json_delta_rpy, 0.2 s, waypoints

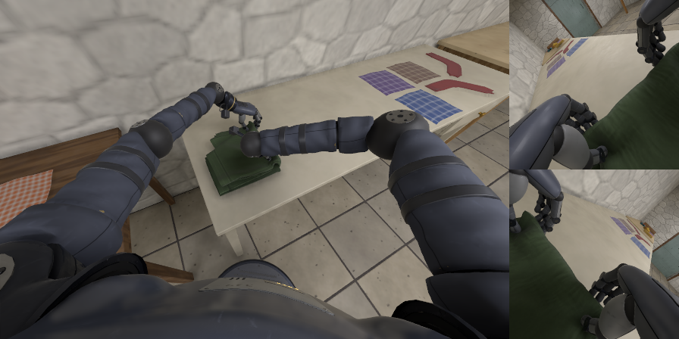R 567 1 872, 14 -9 -99, 83 -53 17, 29, tips 14 25 124, 21 69 125, 4 68 125, -13 69 122, -28 71 109. L 715 107 872, 6 -15 -99, -37 92 -16, 28, tips 15 -24 124, 21 -68 125, 4 -68 125, -13 -68 121, -27 -71 109. Base. Head 8 55. Camera 122 10 1394, 57 8 -82, 14 -99 0

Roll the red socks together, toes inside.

{"right": {"position": {"x": 2.2, "y": -1.8, "z": 0.2}, "rotation": {"roll": -0.4, "pitch": -0.5, "yaw": 0.0}, "grip": 0.38, "thumb": {"thumb_x": 0.8, "thumb_y": -3.6, "thumb_z": 0.0}, "index": {"index_x": 0.3, "index_y": 4.2, "index_z": 0.0}, "middle": {"middle_x": 0.0, "middle_y": 4.1, "middle_z": 0.1}, "ring": {"ring_x": 0.0, "ring_y": 5.0, "ring_z": 0.0}, "little": {"little_x": 0.0, "little_y": 4.8, "little_z": 0.0}}, "left": {"position": {"x": 1.3, "y": -3.1, "z": 0.9}, "rotation": {"roll": -0.9, "pitch": -0.1, "yaw": 0.0}, "grip": 0.38, "thumb": {"thumb_x": 0.8, "thumb_y": 3.6, "thumb_z": 0.2}, "index": {"index_x": 0.0, "index_y": -4.9, "index_z": 0.1}, "middle": {"middle_x": 0.0, "middle_y": -5.1, "middle_z": 0.0}, "ring": {"ring_x": 0.0, "ring_y": -4.9, "ring_z": 0.0}, "little": {"little_x": 0.0, "little_y": -4.7, "little_z": 0.0}}, "head": {"pan": -0.1, "tilt": 0.0}}
